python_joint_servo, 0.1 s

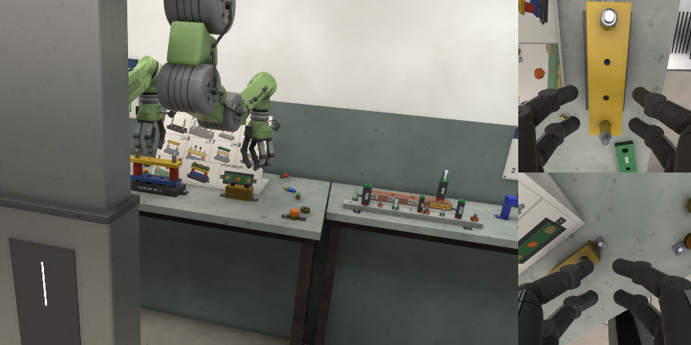R joints 6 -13 69 48 132 130 -109, 506 -248 130, 0 -1 -100, -57 -82 1, 18, tips 19 -18 145, 18 16 145, -18 17 145, -18 -15 145. L joints -11 -5 45 76 113 156 124, 484 117 150, 0 0 -100, -100 1 0, 54, tips 18 35 146, 18 -35 146, -18 -34 146, -18 35 146. Torso joints 788. Base. Camera -742 -507 499, 94 19 -30, 22 -97 7
right.servo_j([0.113, -0.228, 1.202, 0.835, 2.310, 2.273, -1.901])
right.gripper.move(0.018)
right.move_thumb(0.019, -0.018, 0.145)
right.move_index(0.018, 0.016, 0.145)
right.move_middle(-0.018, 0.017, 0.145)
right.move_ring(-0.018, -0.015, 0.145)
left.servo_j([-0.193, -0.093, 0.785, 1.335, 1.973, 2.726, 2.156])
left.gripper.move(0.054)
left.move_thumb(0.018, 0.035, 0.146)
left.move_index(0.018, -0.035, 0.146)
left.move_middle(-0.018, -0.034, 0.146)
left.move_ring(-0.018, 0.035, 0.146)
torso.move(0.788)
base.move(0.000, 0.000, 0.000)

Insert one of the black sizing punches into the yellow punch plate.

right.servo_j([0.051, -0.247, 1.163, 0.849, 2.369, 2.196, -1.977])
right.gripper.move(0.023)
right.move_thumb(0.019, -0.019, 0.147)
right.move_index(0.018, 0.020, 0.146)
right.move_middle(-0.018, 0.020, 0.146)
right.move_ring(-0.018, -0.020, 0.147)
left.servo_j([-0.045, -0.131, 0.851, 1.307, 1.960, 2.738, 1.997])
left.gripper.move(0.056)
left.move_thumb(0.018, 0.036, 0.146)
left.move_index(0.018, -0.036, 0.146)
left.move_middle(-0.018, -0.036, 0.146)
left.move_ring(-0.018, 0.036, 0.146)
